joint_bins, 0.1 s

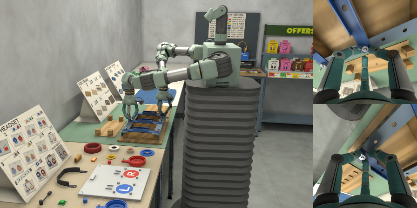R joints 92 40 -127 132 -135 74 -111, 336 -189 66, 0 1 -100, 99 12 0, 21, tips 0 -19 147, 16 9 147, -14 11 146. L joints 76 -2 -93 63 -131 97 127, 534 -68 67, 0 0 -100, 0 100 0, 23, tips 0 21 147, 15 -11 146, -16 -9 146. Torso joints 433. Base. Camera 276 1729 702, 5 -96 -29, -100 -6 1

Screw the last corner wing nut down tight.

122 133 136 129 124 135 160 39 128 128 128 128 128 128 128 128 128 129 128 126 129 130 127 117 39 128 127 128 128 128 128 128 128 128 128 128 128 128
